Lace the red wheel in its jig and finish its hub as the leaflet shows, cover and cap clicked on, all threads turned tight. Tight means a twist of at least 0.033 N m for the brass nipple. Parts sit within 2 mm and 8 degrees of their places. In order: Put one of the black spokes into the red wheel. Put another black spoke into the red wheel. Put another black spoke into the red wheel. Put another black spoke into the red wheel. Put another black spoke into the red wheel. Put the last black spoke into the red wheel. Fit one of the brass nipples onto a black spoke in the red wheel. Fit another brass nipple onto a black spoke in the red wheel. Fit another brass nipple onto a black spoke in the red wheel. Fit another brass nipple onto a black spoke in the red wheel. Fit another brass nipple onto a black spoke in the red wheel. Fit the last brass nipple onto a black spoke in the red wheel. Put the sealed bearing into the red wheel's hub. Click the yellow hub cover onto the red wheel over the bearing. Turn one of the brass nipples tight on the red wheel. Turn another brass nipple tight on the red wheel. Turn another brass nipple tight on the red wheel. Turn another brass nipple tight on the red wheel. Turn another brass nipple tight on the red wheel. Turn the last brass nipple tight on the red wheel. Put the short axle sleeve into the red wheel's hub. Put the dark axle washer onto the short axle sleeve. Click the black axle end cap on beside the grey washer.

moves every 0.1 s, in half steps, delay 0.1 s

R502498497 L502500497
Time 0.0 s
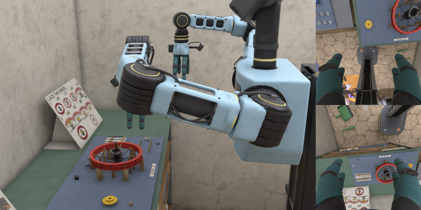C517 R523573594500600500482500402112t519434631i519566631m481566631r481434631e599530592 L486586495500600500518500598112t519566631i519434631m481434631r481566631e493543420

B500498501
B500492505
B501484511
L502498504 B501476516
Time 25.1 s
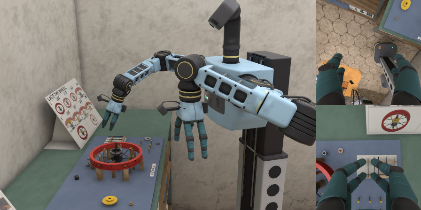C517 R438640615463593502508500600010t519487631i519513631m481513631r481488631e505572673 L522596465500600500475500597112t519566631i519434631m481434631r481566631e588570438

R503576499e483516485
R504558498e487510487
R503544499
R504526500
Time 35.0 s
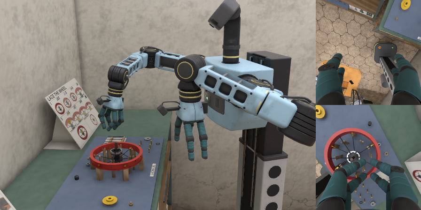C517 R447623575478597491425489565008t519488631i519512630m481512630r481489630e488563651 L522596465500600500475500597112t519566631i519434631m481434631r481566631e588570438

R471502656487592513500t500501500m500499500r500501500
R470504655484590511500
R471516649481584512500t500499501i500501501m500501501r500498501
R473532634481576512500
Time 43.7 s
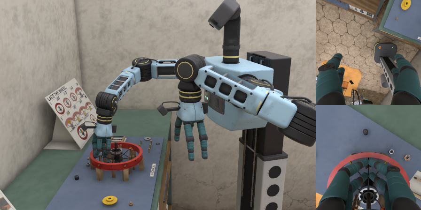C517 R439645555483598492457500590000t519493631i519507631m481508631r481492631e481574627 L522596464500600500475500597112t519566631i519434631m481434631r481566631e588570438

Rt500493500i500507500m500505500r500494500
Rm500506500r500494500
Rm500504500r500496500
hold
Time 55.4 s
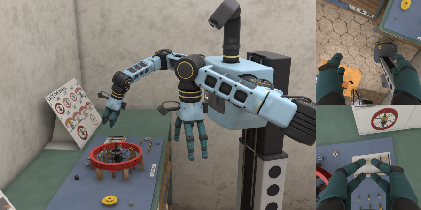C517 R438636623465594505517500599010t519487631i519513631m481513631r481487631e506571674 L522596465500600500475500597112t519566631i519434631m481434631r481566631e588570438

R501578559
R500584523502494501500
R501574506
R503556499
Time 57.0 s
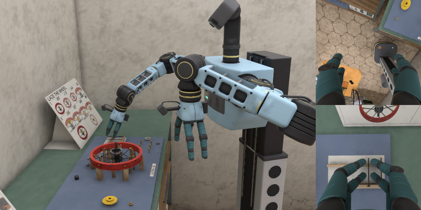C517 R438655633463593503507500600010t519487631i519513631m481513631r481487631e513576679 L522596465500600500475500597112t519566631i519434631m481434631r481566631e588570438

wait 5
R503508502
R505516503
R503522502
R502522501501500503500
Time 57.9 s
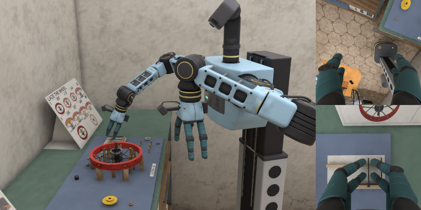C517 R438656634463593503507500600010t519487631i519513631m481513631r481487631e513576679 L522596465500600500475500597112t519566631i519434631m481434631r481566631e588570438

R503518499
R503512499
R503506499500500500500
hold
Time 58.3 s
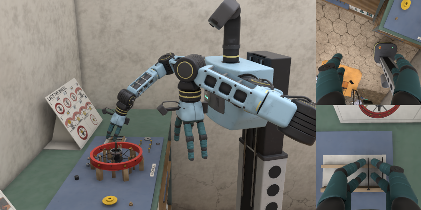C517 R438660634462592503507500600010t519487631i519513631m481513631r481487631e512577678 L522596465500600500475500597112t519566631i519434631m481434631r481566631e588570438

hold
Rt500505500i500495500m500496501r500505500
hold
R502498501t500505500i500494500m500496500r500505500
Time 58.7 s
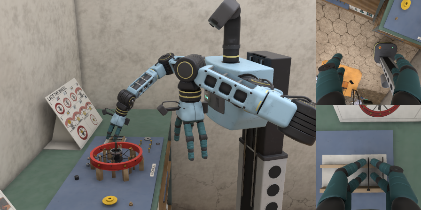C517 R439660634462593503507500600006t519490631i519511631m481511631r481489631e512577678 L522596465500600500475500597112t519566631i519434631m481434631r481566631e588570438

Rt500505500i500494500m500494500r500505500
Rt500502499i500497499m500497499r500503499
Ri500497498m500496498r500503498
Ri500498498
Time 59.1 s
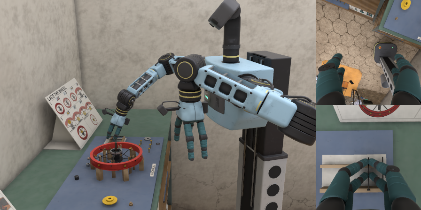C517 R439660634462593503507500600000t519493631i519507631m481508631r481492631e512577678 L522596465500600500475500597112t519566631i519434631m481434631r481566631e588570438

R502496501
R502494501
R502488501r500503499
R503484499
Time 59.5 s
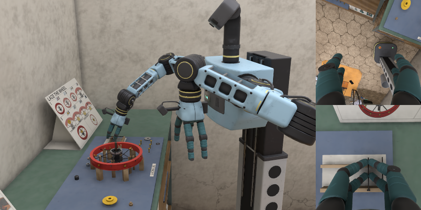C517 R439659634462593503508500600000t519493631i519507631m481508631r481492631e512577678 L522596465500600500475500597112t519566631i519434631m481434631r481566631e588570438

R501486498
hold
R502496501
hold
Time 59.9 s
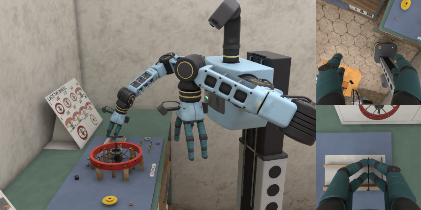C517 R438658634462593503507500600000t519493631i519507631m481508631r481492631e512577679 L522596465500600500475500597112t519566631i519434631m481434631r481566631e588570438

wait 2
R502470501
R503444495498504499500
R512428465490528494500e492478495 Le497500501
R523430429482556487500
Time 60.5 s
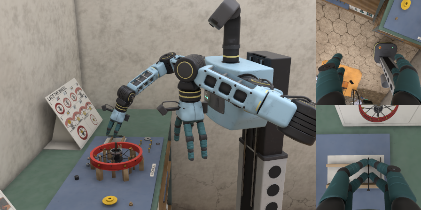C517 R439654634462593503508500600000t519493631i519507631m481508631r481492631e514576679 L522596465500600500475500597112t519566631i519434631m481434631r481566631e588570438

R532444400477582481500
R536460381476598478500
R541470370479606477500
R543472367485610479500
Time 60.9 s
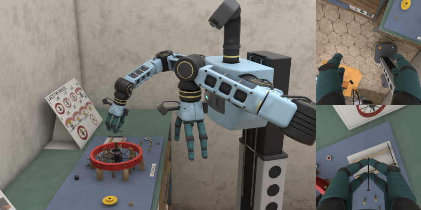C517 R444643616474597505554510583000t519493631i519507631m481508631r481492631e502572671 L522596465500600500475500597112t519566631i519434631m481434631r481566631e588570438

R545472363491610480500e411482389
R545474363499610483500e417482376
R543476367504606486500e429484371
R540480379509596489500
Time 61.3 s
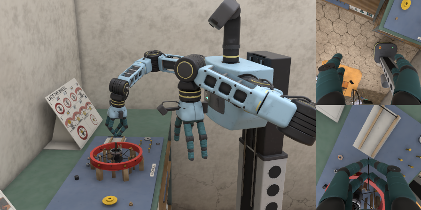C517 R451639593491599512595505532000t519493631i519507631m481508631r481492631e488569651 L522596465500600500475500597112t519566631i519434631m481434631r481566631e588570438

R529498415509570494500
R519516451507540497500
R509528482
R505528496500506500500
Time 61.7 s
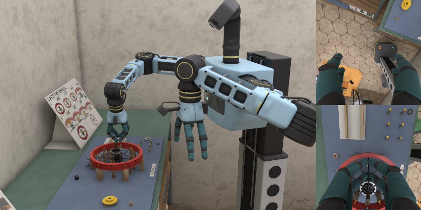C517 R455638579501598519600500495000t519493631i519507631m481508631r481492631e483569639 L522597464500600500475500597112t519566631i519434631m481434631r481566631e588570438

R502520501
hold
hold
hold
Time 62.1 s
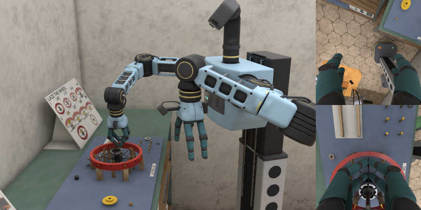C517 R456642578501598519600500492000t519493631i519507631m481508631r481492631e483571638 L522596465500600500475500597112t519566631i519434631m481434631r481566631e588570438

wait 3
R501500503
hold
hold
R502498504
hold
R501498503
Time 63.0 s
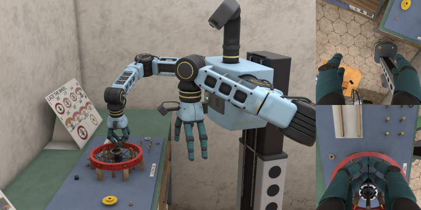C517 R456642579501598519600500493000t519493631i519507631m481508631r481492631e483571638 L522596465500600500475500597112t519566631i519434631m481434631r481566631e588570438

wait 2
R501504503
R501508503
R501510503
R502512501
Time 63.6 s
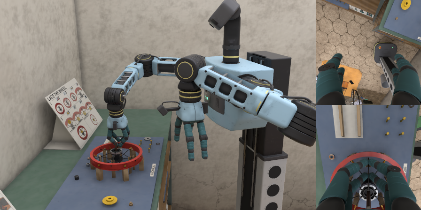C517 R456643579501598519600500493000t519493631i519507631m481508631r481492631e483571638 L522596465500600500475500597112t519566631i519434631m481434631r481566631e588570438

R502510501
R502510504
R502506504
R502506504
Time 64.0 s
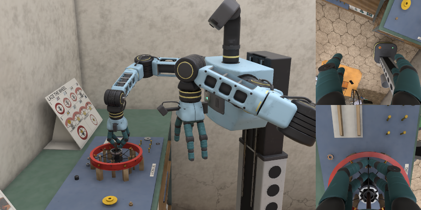C517 R455645579501598519600500493000t519493631i519507631m481508631r481492631e483572638 L522596464500600500475500597112t519566631i519434631m481434631r481566631e588570438

Rt500499500i500500499m500499500r500501500
Rt500496500i500504500m500503500r500497500
Rt500493500i500507500m500506500r500494500
Ri500506501m500506500r500494500
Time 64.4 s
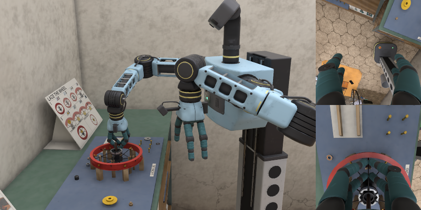C517 R456646579501598519600500493000t519492631i519508630m481509631r481491631e482572638 L522596465500600500475500597112t519566631i519434631m481434631r481566631e588570438

Rr500496500
Rm500502500
hold
hold
R501476503
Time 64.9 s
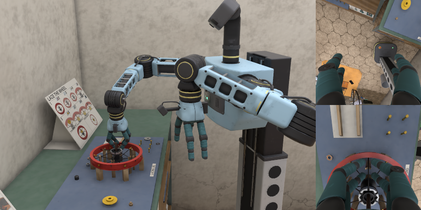C517 R456646579501598519600500493012t519486631i519513631m481514631r481486631e482572638 L522596465500600500475500597112t519566631i519434631m481434631r481566631e588570438

R499454509497494501500i500499500
R493440538489474498500t500501500i500496499m500497499r500503499
R483444577479448496500i500499500m500498500r500501500
R472464617472422499500i500497499m500497499r500503499
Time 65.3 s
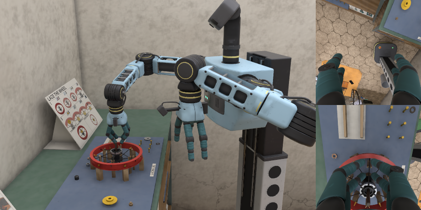C517 R455639582500599515600500501010t519486631i519512631m481513631r481487631e484570641 L522597464500600500475500597112t519566631i519434631m481434631r481566631e588570438

R465482643471406505500r500503499
R462494656479398515500t500501500r500502500
R463500658488394523500m500499500r500502500
R462500656503394533500m500499500r500501500
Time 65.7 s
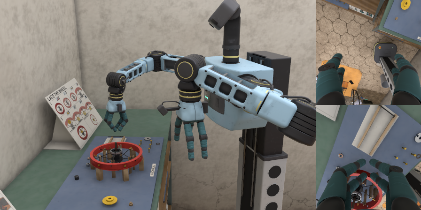C517 R448635606492600497585508553007t519487631i519510630m481511630r481489630e497571665 L522596465500600500475500597112t519566631i519434631m481434631r481566631e588570438

R464500652518394539500i500503501m500501501r500498501
R465502648533396542500
R469510636542402538500
R477544601539426529500
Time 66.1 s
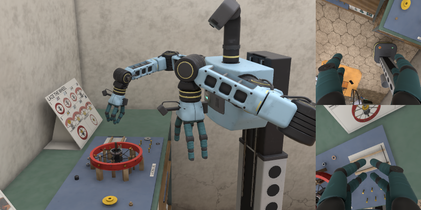C517 R442636632473596497535513593008t519488631i519512631m481512631r481488631e514574680 L522596465500600500475500597112t519566631i519434631m481434631r481566631e588570438

R485576562526454519500
R495588527515478509500
R499580509507492504500
R503562499
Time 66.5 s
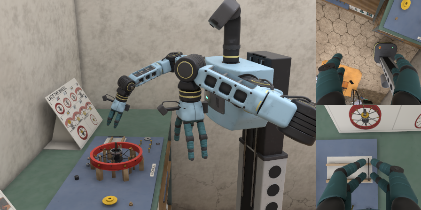C517 R439649643463593502507500600009t519488631i519513631m481512631r481488631e520576683 L522596465500600500475500597112t519566631i519434631m481434631r481566631e588570438

R504548498
R503528499
R503514499
hold
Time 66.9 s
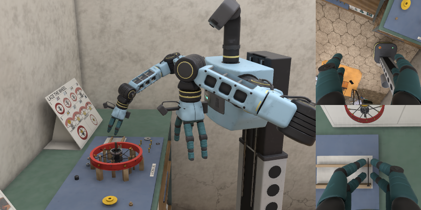C517 R439655643463593502507500600009t519488631i519513631m481512631r481488631e519577682 L522596465500600500475500597112t519566631i519434631m481434631r481566631e588570438

hold
hold
hold
hold
R501498498
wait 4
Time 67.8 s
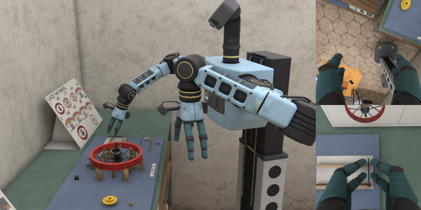C517 R439655642463593502507500600009t519488631i519513631m481512631r481488631e518577682 L522596465500600500475500597112t519566631i519434631m481434631r481566631e588570438

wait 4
R503506499
R504514500
R504520500e489498495
R502522501
R502516501
